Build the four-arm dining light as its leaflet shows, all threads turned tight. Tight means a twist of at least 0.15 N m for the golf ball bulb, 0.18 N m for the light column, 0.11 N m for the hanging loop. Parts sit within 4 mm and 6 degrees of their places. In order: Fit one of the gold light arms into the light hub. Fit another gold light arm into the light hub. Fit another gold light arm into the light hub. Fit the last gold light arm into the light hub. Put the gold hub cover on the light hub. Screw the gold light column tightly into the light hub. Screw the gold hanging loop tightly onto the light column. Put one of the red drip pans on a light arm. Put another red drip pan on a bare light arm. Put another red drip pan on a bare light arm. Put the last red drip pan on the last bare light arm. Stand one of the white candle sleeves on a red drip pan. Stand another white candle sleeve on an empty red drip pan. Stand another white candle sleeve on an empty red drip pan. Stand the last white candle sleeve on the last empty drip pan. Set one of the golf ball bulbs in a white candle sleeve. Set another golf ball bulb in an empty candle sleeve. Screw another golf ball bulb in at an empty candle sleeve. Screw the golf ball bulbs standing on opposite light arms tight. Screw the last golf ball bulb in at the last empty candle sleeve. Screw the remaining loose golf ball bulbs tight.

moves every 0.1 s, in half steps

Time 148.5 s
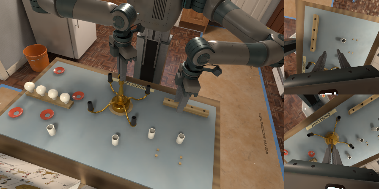C547 R491639401500600500556500417007e415577439 L551649375500600500505500400044e632588400

hold
R499498502500502500540 L499498502500500500536
R499498502500502500540
R499498502498500501540
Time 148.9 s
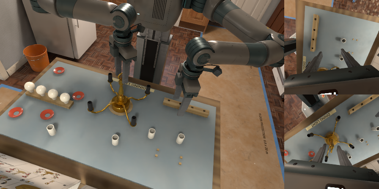C547 R491639401500600500555500417049e415577439 L551649375500600500505500400080e632588400

R499498502498500501533
hold
hold
R499488502
R499468504
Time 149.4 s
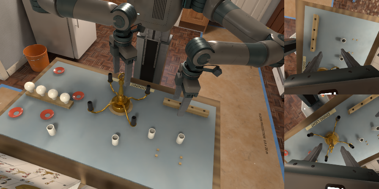C547 R491639401500600500555500417080e415577439 L551649375500600500505500400080e632588400

R499450502
R497442503
R484450501 L489498505
R461468497 L470502511500498500500
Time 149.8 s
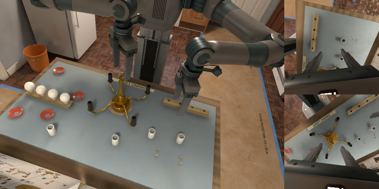C547 R491630401500600499555499417080e415572439 L551649375500600500505500400080e632588400

R431488491 L441506511
R400506486 L411510510500496500500
R375518481 L384508503500494500500
R360528479 L364506493500492500500
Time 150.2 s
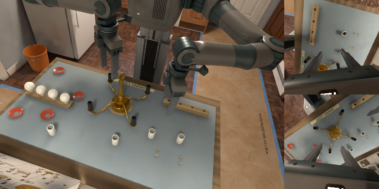C547 R475630398500600500555499417080e405573446 L538650376500600500507500400080e620589395

R353534477 L351502484498492501500
R353538477 L348500479498492501500
R353542477501500502500 L347496477498492501500
R356544478 L348494479498492501500
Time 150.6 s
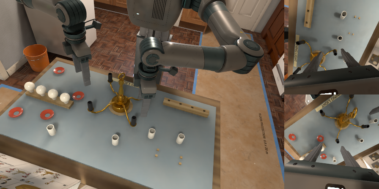C547 R449637393501600500555500417080e393578456 L511651372500600501512501401080e594590389

R356548478e454524549 L348494487498492501500
R358550478 L348494502498492501500
R358552478 L349496520498492501500
R360556477 L354502542498492501500
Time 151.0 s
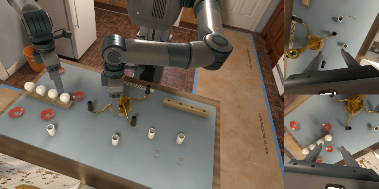C547 R424646389500600501555500417080e385582465 L484651372501600501517501401080e566588390

R362560477 L364506563497492503500
R363564476 L377514585497492503500
R370568478 L390522602499492502500
R372572478 L404532612501490502500
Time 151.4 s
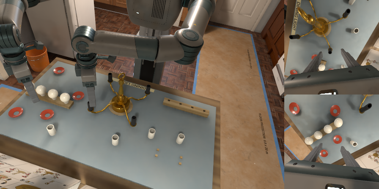C547 R399658384501600501555500417080e382588468 L460653385500600500522500402080e545589396

R384574481 L413544614501492502500
R401572482 L419560614498492501500
R427562486 L427570599500492500500
R451550490 L440576578501492502500
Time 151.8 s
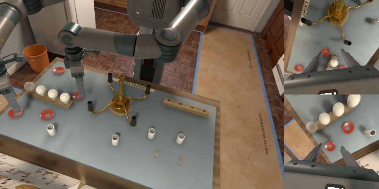C547 R379671381501600501555500417080e385594466 L445663404501600500527499404080e530595403

R473532493 L455570553501494502500
L470558532
R500502500 L482538516
hold
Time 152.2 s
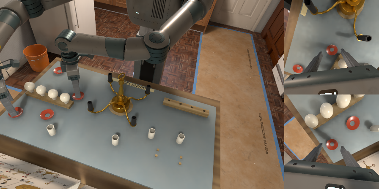C547 R375676380500600500555500417080e386596465 L438674411500600500530500405080e523602409

hold
hold
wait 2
R504496501
R506496500 L506498500
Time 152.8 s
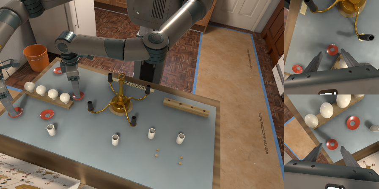C547 R375676380500600500555500417080e386596465 L437675412500600500530500405080e523602409

R508496500 L508498498
hold
L504498501
hold
hold
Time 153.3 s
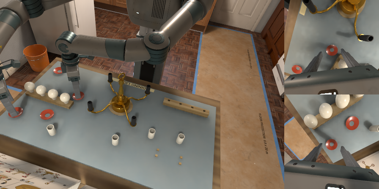C547 R376676380500600500555500417080e386596465 L438675411500600500530500405080e523602409

R503508503 L502510501
R505520503 L504522499
R505534503 L503536497
R504538501 L503540497
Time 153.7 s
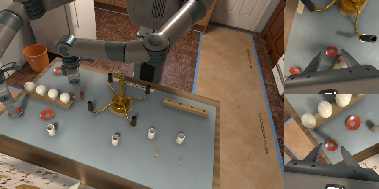C547 R376680380500600500555500417080e387598464 L438680411500600500530500405080e523604409

R503536503 L502536499
R503528503 L502528501
R503514503 L502516501
hold
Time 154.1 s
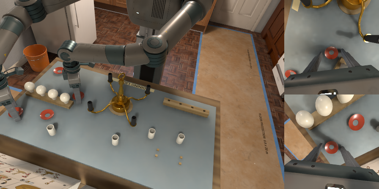C547 R376685380500600500555500417080e388601464 L438685411500600500530500405080e523607411

hold
hold
R502498501500500500471 L502498501500498500470
hold
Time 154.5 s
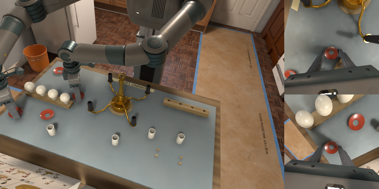C547 R376685380500600500555500417059e388601464 L438685410500600500530500405063e523608411

hold
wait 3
R505494503 L502494501500502500500
R505478503500494500500 L505478503500506500500
R509460503499486498500 L508458506498510501500
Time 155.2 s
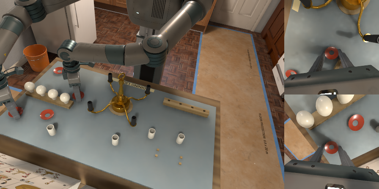C547 R376684380500600500556500417057e388601464 L438684410500600500529500404056e523607410

R526436505499472498500 L521436521499520502500
R548422508501460498500 L536422537499528502500
R579416514501448498500 L558418560499538502500
R607420516501438496500 L577420575499546502500
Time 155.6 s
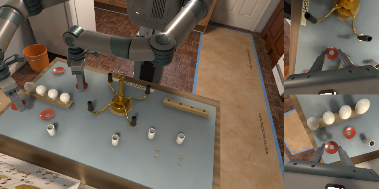C547 R386671381501600500576499435057e385595466 L444670418498600498511498401056e529601405

R625430519501434496500 L596428584498550501500
R635440520502432493500 L608436583500550500500
R642450520502432493500 L618446575500550500500
R644460522502430493500 L627452560500550500500
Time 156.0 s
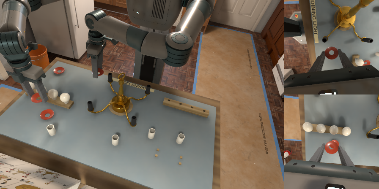C547 R409660384504600502596497472057e384591466 L463659431495600497480496402056e541595398

R646466521500430494500 L637458538498552499500
R646474521500432492500 L643464518498552499500
R648482520500432492500 L645472490498550499500
R642490520498434492500 L642482466498550499500
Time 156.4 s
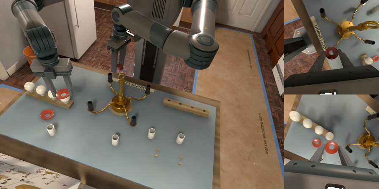C547 R435656388506600503599493514057e388590461 L487653433494600497451494413056e560590391

R629498518498442494500 L638490444496550499500
R609504515498450494500e535504464 L632496431496550499500
R581510513498462494500 L625502423496550499500
R557512510499474496500 L618508421496548499500
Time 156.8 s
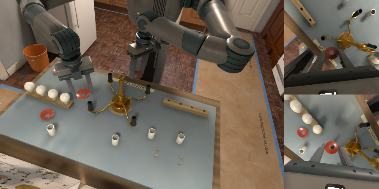C547 R453658390508600504590491542057e394590455 L510653421492600496426492433056e589589389

R531508507499486498500 L604516429494544500500
R514504504499494498500 L590522444494538500500
L566524463496528499500
R499498502 L546522480498520499500
